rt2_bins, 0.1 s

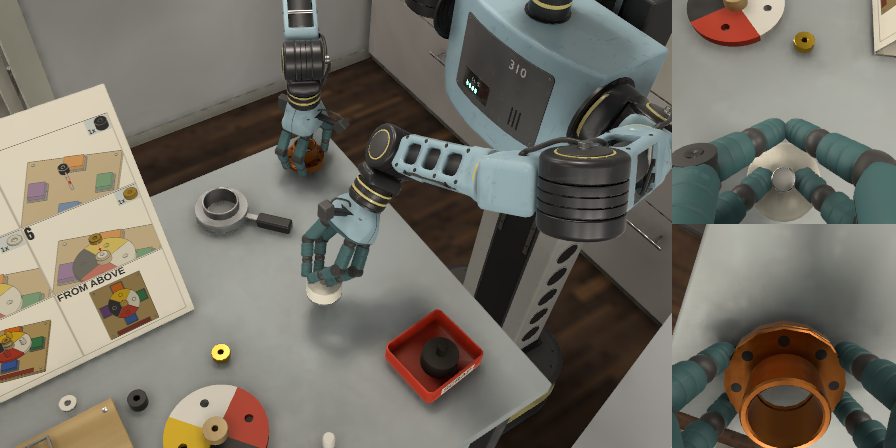R 342 -237 26, 0 0 -100, 89 46 0, 59, tips 19 -37 131, 19 38 131, -19 39 131, -19 -37 131. L 491 68 106, 64 9 -77, 13 -99 0, 0, tips 19 7 130, 19 -6 130, -19 -14 131, -19 14 131. Camera 796 586 945, -35 -54 -77, -85 52 2

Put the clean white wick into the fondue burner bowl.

0 128 128 128 128 128 128 154 128 128 128 128 128 128 128 128 128 128 128 128 128 128 128 128 128 128 255 128 128 128 128 128 128 128 128 128 128 128 128
